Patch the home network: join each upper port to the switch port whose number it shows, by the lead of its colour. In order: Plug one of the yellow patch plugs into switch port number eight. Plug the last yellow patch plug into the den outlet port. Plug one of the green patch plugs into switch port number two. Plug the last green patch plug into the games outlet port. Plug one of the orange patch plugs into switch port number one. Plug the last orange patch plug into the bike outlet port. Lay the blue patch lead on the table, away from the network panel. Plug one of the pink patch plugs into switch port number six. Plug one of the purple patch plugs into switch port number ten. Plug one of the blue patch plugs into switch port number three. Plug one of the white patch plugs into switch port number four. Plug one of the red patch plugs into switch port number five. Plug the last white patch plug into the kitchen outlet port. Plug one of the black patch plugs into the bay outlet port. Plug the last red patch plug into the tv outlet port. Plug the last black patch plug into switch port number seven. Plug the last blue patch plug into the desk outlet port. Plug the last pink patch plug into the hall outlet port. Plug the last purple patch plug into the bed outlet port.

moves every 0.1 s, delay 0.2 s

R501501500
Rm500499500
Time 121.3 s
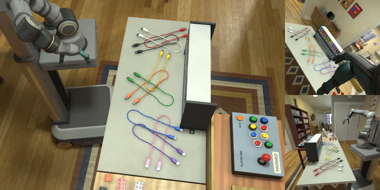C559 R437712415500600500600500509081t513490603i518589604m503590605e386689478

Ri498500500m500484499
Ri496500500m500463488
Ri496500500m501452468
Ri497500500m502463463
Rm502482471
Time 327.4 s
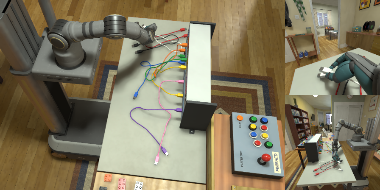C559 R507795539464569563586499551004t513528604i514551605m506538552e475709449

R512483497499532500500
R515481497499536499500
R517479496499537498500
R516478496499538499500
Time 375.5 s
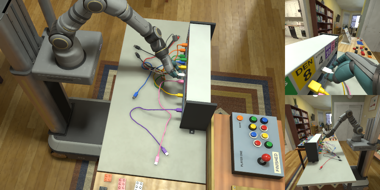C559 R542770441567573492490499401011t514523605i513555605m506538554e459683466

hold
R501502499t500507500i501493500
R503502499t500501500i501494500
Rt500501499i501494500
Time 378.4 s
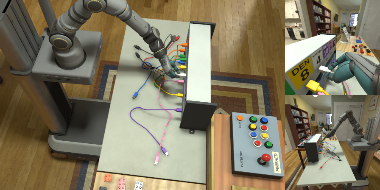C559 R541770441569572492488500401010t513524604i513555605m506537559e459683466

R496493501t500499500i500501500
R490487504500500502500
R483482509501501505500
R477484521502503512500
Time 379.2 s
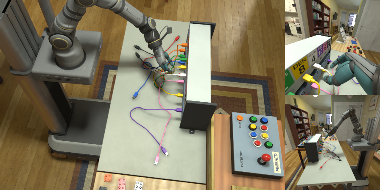C559 R530763450557582491483500401016t513519604i513560605m506536562e451677468

R472514561508510535500
R473516562509510535500
R473516561510509534500
R474517560511509533500
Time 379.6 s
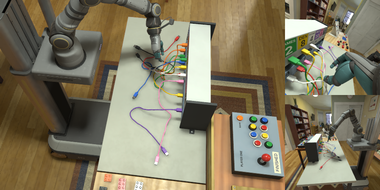C559 R520767468524597493473500404016t513519604i513560605m506536562e457681471

R474517558512509533500
R475517559513509533500
R475518558514510532500
R475522558514509531500
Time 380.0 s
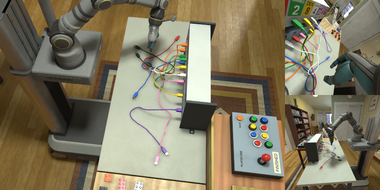C559 R510772488488599505463500407016t513519604i513560605m506536562e467691475

R475527555514509530500e524542507
R477536551514508528500e525550501
R481544545513508524500e523556497
R486546534510506518500e517550499
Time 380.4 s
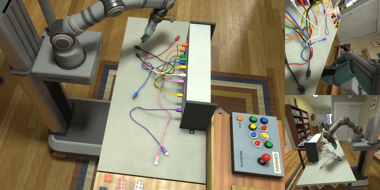C559 R501779507458588522454500411016t513519604i513560605m506536562e476707478

R492544523507505512500e511541501
R496534513504503507500e505526497
R500524506
hold
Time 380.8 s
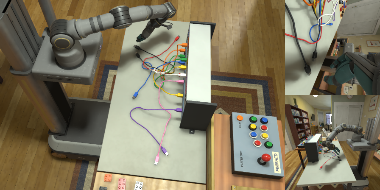C559 R496792516445578532449500414016t513519604i513560605m506536562e481724480

R503507500501500500500
hold
hold
hold
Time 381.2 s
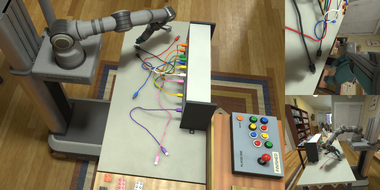C559 R496795517445577533449500414016t513519604i513560605m506536562e481727479

R503509500500501500500t500503500i500497500
R503518500i500496499
R503529500500502500500t501509498i501491498m500500499
R504535500500502500500t500501500i500498500m500500501
R504535500500502500500t500506499i500494499m500500499
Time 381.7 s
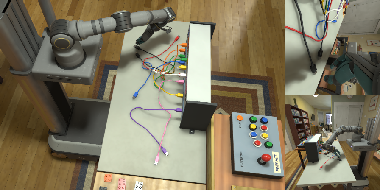C559 R496798517445577533448500414013t513521604i513557605m506536562e481730480

R504530500t499497501i499504501m499500501
R504524501i500503501
R504518501i500504501
hold
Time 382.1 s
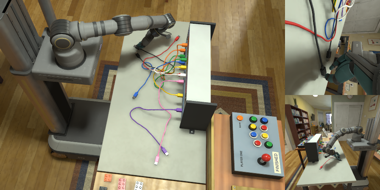C559 R496808517446577534446500416008t513525604i513554605m505536562e481737482

hold
hold
hold
Rt500503500i499497500
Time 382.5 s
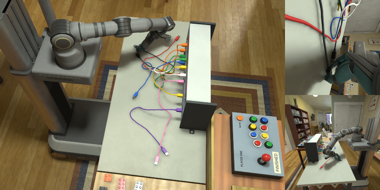C559 R496811517446577534446500416012t512522604i513556605m505536562e480739483

Rt501506500i500495500
Rt500505500i500495500
Rt500505500i500494500
Rt500505500i501494500
Rt500503499i500496499
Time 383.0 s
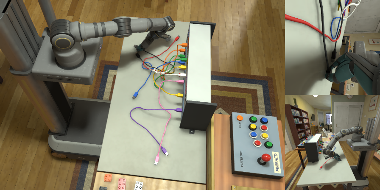C559 R496811517446577534446500416005t513527605i513552606m505536562e480739483

Rt501507497i501493497m500500498
Rt501511496i502489496m501500497
R503501500i502490496
R503495500t501512497i502489497m500500497
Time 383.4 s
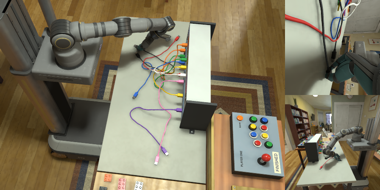C559 R496811517446577534446500416004t513527604i513550605m505536561e480739483

R503487500m500500497
R503482500
R503481500i501489496m500500497
R503486500
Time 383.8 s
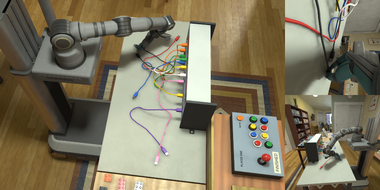C559 R496808517446577534446500416003t513528604i514551606m505537558e481736481

hold
Rt501511496m500500498
hold
hold
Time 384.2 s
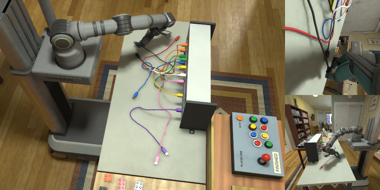C559 R496804516446577534446500416003t513528605i513551606m505537555e481733480

Rm500501498
R503501498500498500500
R502499493500495500500
R500496483500488500500
R498492471500480500500
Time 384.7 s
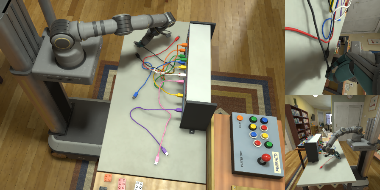C559 R496804516446577534447500415003t513528604i513550606m505538553e481732480

R496489461500472500500
R495487455500468500500
R495486452500466500500
R495486451500466500500
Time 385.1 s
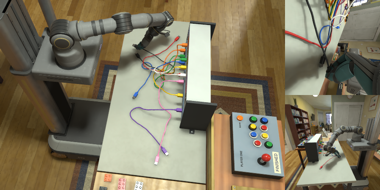C559 R494801507440577521467500406004t513528604i513550606m505538553e481724475

R494485451499465500500
R493485450499465500500
R492485450500465500500
R492485450500465500500
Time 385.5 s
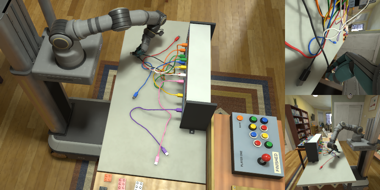C559 R492796491437577498504500400004t513528604i513550606m505538553e479711469

R495486449500465500500
R499488447500465500500
R506490445500466500500
R512492443500467500500
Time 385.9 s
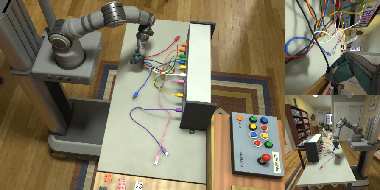C559 R489790474443578474542500409004t513528604i513550606m505538553e472698461

R517493442500468500500
R520494441500469500500
R521494440500469500500
R522494439500468500500
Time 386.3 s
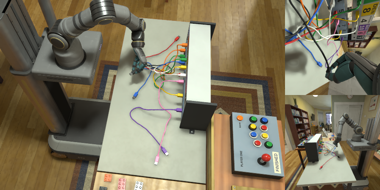C559 R493787455456578456571500430004t513528604i513550606m505538553e463688454

R521494439500468500500
R521495439500468500500
R521495440500469499500
R521495440500469499500
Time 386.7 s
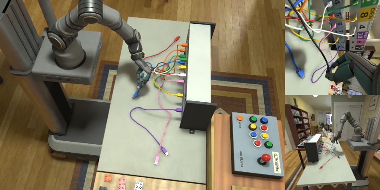C559 R501785432477578442593500463003t513528604i513550606m505538553e453681449

R520494442501468500500e466489481
R520493446501468500500e466493477
R519493456501467500500
R518492470500466500500
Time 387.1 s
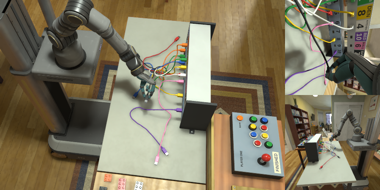C559 R507783416495579438600500492003t513528604i513550606m505538553e444679442

R517492483500466500500
R516492493500466500500
R517491498501466500500
R518490499501465500500
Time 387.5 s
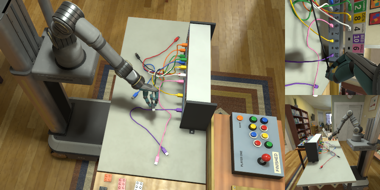C559 R513780407518579441596500529003t513528604i513551606m505538553e436680433

R519488498501465499500
R520485495500465498500e437568437
R520483493500466498500e447578446
R520483494500466498500e465579459
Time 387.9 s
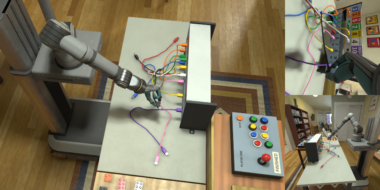C559 R518778409537581453577502564003t513528604i513551606m505538553e422694414

R519486495501465499500e483571472
R518489497501465499500
R518491498502467500500t500510497i502488496
R519492499501469500500
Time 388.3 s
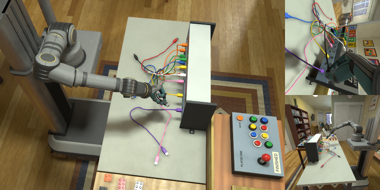C559 R524773407552580470548501588003t513528604i513551606m505538553e418717403

R520494499501475500500
R522496499501483500500
R521499499500490500500
R518500499500496500500
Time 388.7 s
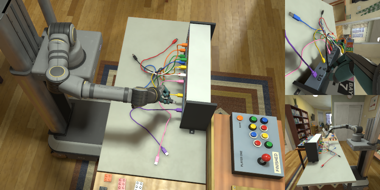C559 R530770407559580489518500598003t513528604i513551606m505538553e428726403

R513501498
hold
hold
hold
